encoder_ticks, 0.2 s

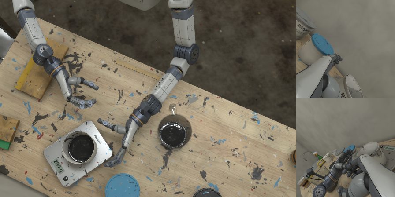R joints 70 37 -77 89 -50 21 -156, 504 68 169, -26 93 -24, 96 27 0, 31, tips 15 23 124, 21 70 125, 4 70 125, -13 71 122, -28 72 109. L joints 27 25 -14 83 58 -18 64, 641 160 132, 57 -82 2, -82 -57 3, 96, tips 15 30 113, 22 -123 113, 4 -123 114, -13 -124 110, -29 -119 90. Torso joints 557. Camera 664 357 1269, -20 -10 -97, -42 91 -1
2846,2472,1173,3065,1484,2288,269,31,15,23,124,21,70,125,4,70,125,-13,71,122,-28,72,109,2359,2328,1894,2995,2708,1847,2778,96,15,30,113,22,-123,113,4,-123,114,-13,-124,110,-29,-119,90,557

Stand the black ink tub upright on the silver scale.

2846,2472,1173,3065,1484,2288,269,31,15,23,124,21,70,125,4,70,125,-13,70,122,-28,72,110,2359,2333,1943,3052,2661,1775,2830,96,15,30,112,21,-123,113,4,-123,114,-13,-124,110,-29,-120,89,557
